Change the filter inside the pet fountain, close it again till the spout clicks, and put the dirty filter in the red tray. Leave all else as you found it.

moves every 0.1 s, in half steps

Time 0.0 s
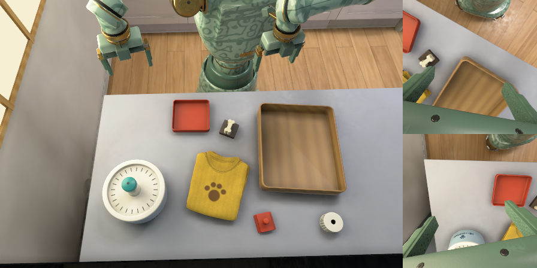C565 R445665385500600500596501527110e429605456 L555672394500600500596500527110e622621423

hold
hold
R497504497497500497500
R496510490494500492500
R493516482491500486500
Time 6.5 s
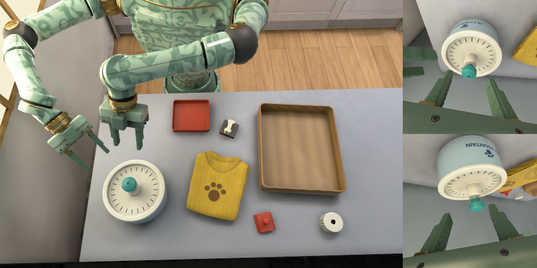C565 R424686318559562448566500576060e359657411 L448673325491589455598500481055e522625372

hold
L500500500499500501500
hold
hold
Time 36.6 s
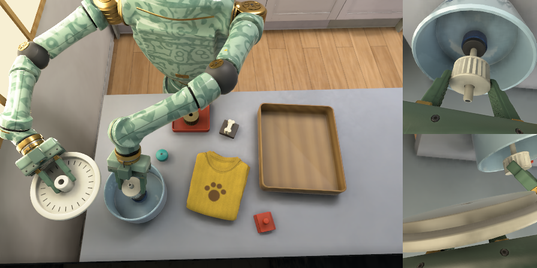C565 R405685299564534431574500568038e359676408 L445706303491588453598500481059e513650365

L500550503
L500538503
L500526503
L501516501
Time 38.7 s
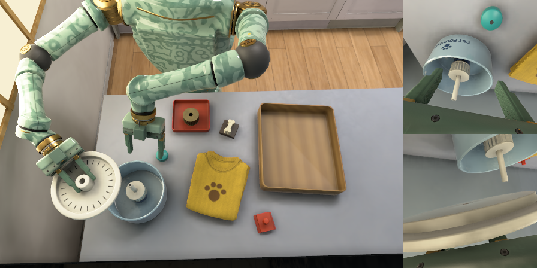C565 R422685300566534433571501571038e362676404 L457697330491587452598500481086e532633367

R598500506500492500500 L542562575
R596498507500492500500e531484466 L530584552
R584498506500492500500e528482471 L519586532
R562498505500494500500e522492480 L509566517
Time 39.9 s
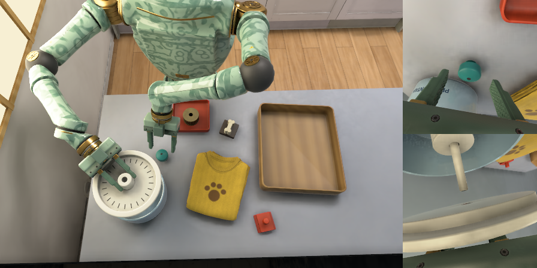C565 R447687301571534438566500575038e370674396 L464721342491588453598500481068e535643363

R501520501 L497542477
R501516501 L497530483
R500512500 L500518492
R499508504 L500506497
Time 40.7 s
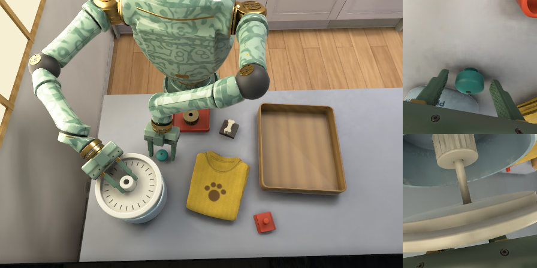C565 R447693301571534438566500575038e370678397 L463729337491588453598500481068e533649361

R501500501
hold
L501498501500500500468
hold
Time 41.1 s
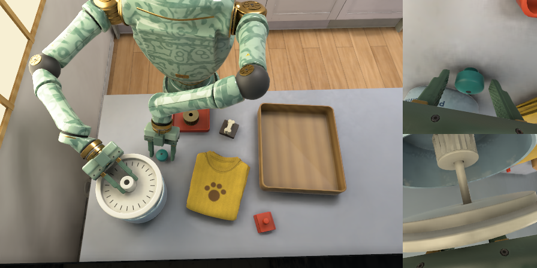C565 R447693301571534438566500575038e370678397 L463729337491588453598500481066e533649361

hold
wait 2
L500498500500500500495
hold
hold
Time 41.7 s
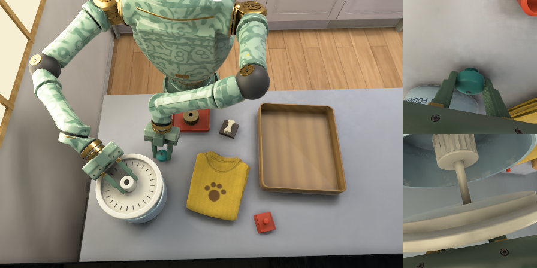C565 R447693301571534438566500575038e370678397 L463729337491588453598500481041e533649361

R500512503
R499528501
R500540500e504524501
R501544501499500499500e504526501
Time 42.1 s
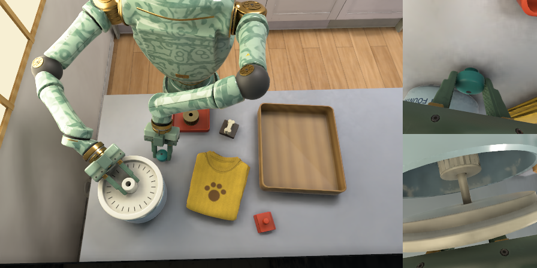C565 R447699301571535438565500576038e371681397 L463729337491588453598500481041e533649361

R501538501e504524501
R499530501e504520501
R499518501
R500514500
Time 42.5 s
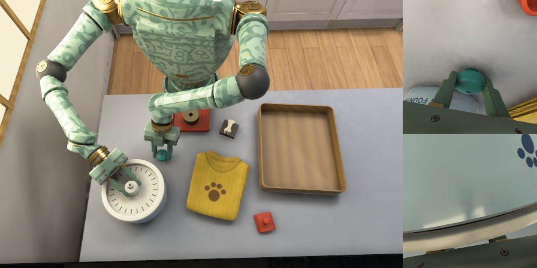C565 R447707301571534438565500576038e372686398 L463729337491588453598500481041e533649361

hold
hold
R500502500501500501526
hold
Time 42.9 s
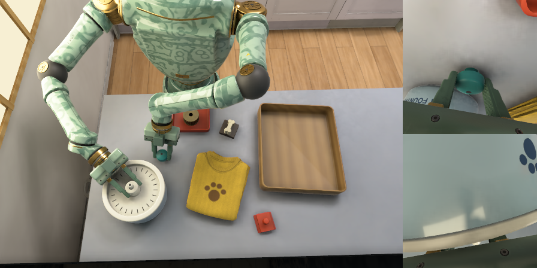C565 R447707301571534438565500576038e372686398 L463729337491588453598500481041e533649361

hold
hold
R499498504 L500494503
R489492514 L500476503
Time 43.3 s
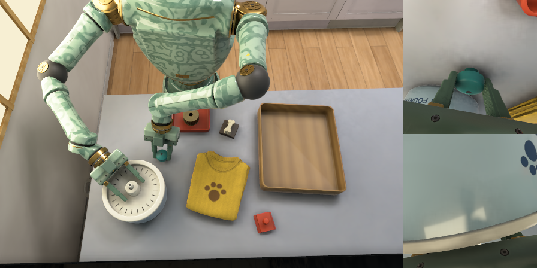C565 R447708301571534438565500576064e372686398 L463729337491588453598500481041e533648361

R475482526 L500452500
R457470541 L500422500
R447464554500500500540 L501398501
R448464567500498500540 L499390499
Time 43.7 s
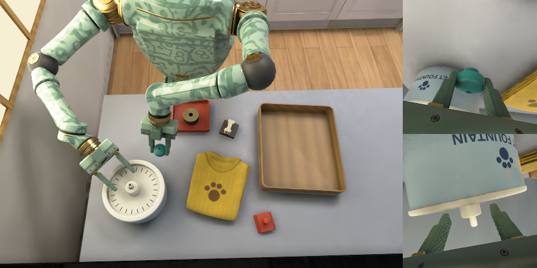C565 R438702309571534438566500575070e362683406 L463713337491588453598500481041e536639364

R457470570500498500540 L493392490499500499500
R468480558e461476548 L484402468
R481486540e473482536 L473418445
R492492520e489494517 L461448423
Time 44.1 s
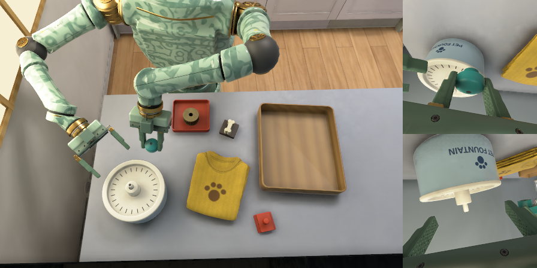C565 R431697322571534438566500576110e353678417 L459692331491588453598500481041e534630368

Re497500506 L454472407
L451488402
L454494407
L464498425
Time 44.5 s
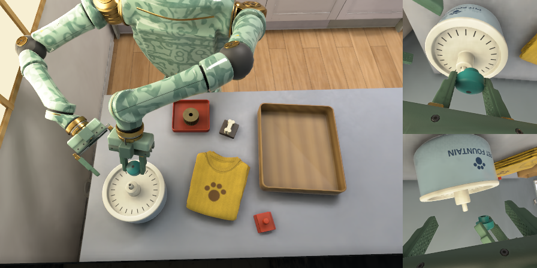C565 R431698322571534439565500576110e353678417 L449688310491588454598500481041e519636368

L474498449
L487498473
L497500492
hold
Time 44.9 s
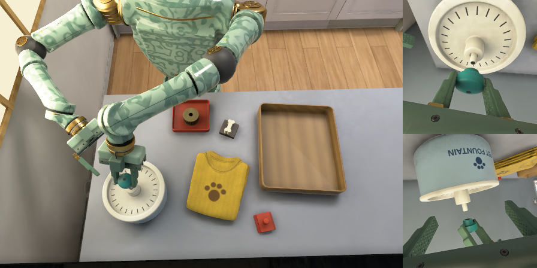C565 R431697322571534439565500576110e353678417 L445687303491588453598500481041e511641369

hold
hold
hold
L500512500
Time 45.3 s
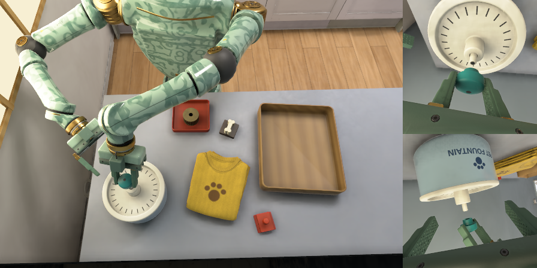C565 R431697322571534439565500576110e353678417 L445688303491588453598500481041e511641369

L500522500
L500520500
L501512501
L501510501
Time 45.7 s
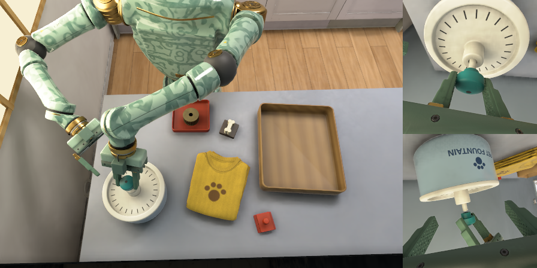C565 R431697322571534439565500576110e353678417 L445692303491588453598500481041e511643368

L500508500
L500508500
L500506503
L500506500
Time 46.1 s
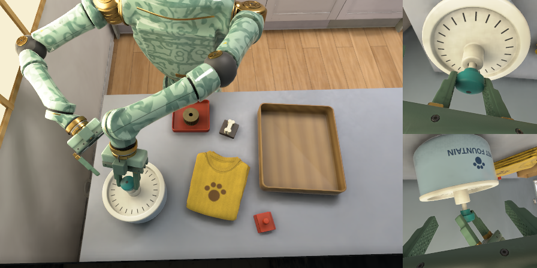C565 R431697322571534439565500576110e353678417 L445694303491588453598500481041e511644368

L500502500
hold
hold
L500504500
L500512500
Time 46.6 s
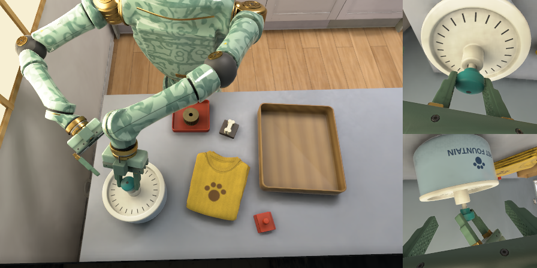C565 R431697322571534439565500576110e353678417 L445695303491588453598500481041e512644368

L500516500
L500516500
L500522500
L500526500501500499500
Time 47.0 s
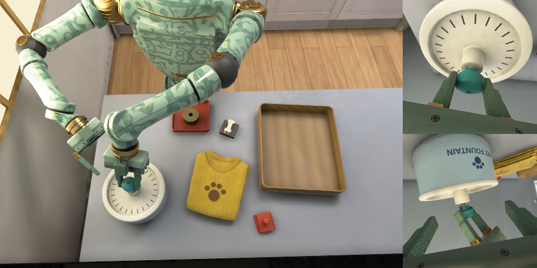C565 R431697323571534439565500576110e353678417 L445696303490587452598500481041e512645367

L500526500
hold
hold
hold
L499514499
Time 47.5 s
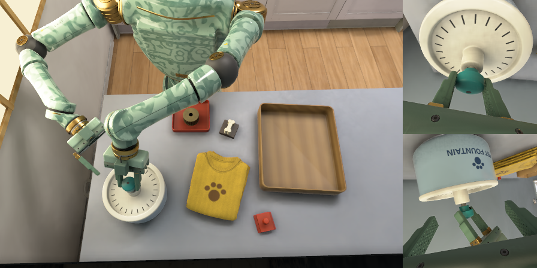C565 R431697323571534439565500576110e353678417 L445696303490587452598500481041e512645367

L500504500
L500500500
L500496500
hold
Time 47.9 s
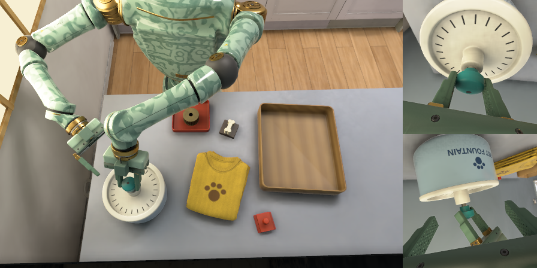C565 R431697322571534439565500576110e353678417 L445696303490588453598501481041e512645367

hold
L500498500500500500500
hold
hold
hold
L500498500500500500500
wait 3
L500498500500500500529
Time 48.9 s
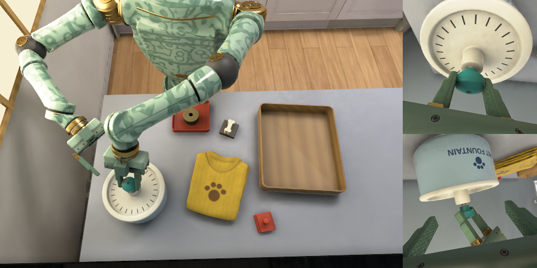C565 R431697322571534439565500576110e353678417 L445696303490588454598501481041e512645367

hold
hold
L500500503
L501496504499500499500
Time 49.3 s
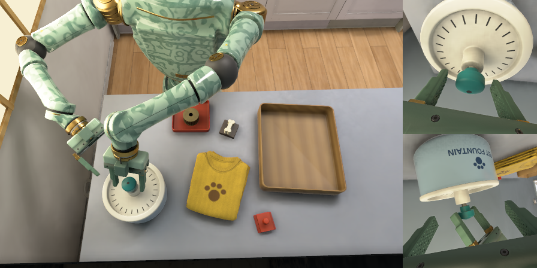C565 R431697322571534439565500576110e353678417 L445696303490588454598501481070e512645367

L503478511497500497500
L504458521499500499540
L507442538
L512434556
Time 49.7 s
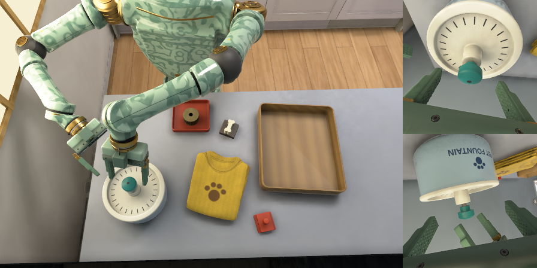C565 R431697322571534439565500576110e353678417 L446688307491588453598500481104e515638368

L516442572
L516456578
L513470564
L509482542
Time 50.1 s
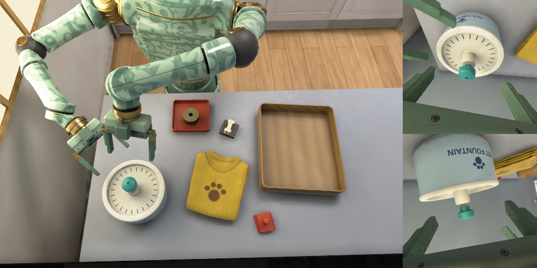C565 R431697322571534439565500576110e353678417 L449678322490587452598500481110e523627372

L506492520
hold
hold
hold
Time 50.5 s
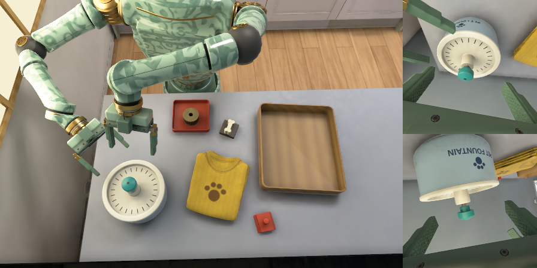C565 R431697322571534439565500576110e353678417 L450677325491588453598500481110e525625372

hold
hold
hold
hold
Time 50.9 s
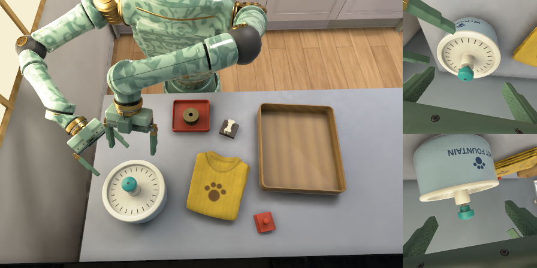C565 R431697322571534439565500576110e353678417 L450677325491588453598500481110e524625372

hold
hold
hold
hold
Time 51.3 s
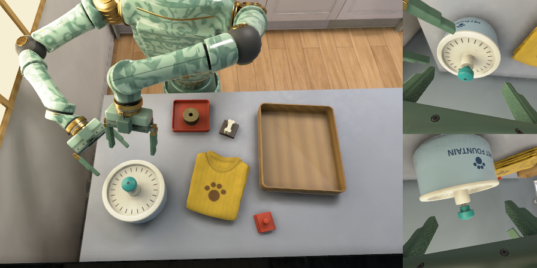C565 R431697322571534439565500576110e353678417 L450677325491588453598500481110e524625372

done
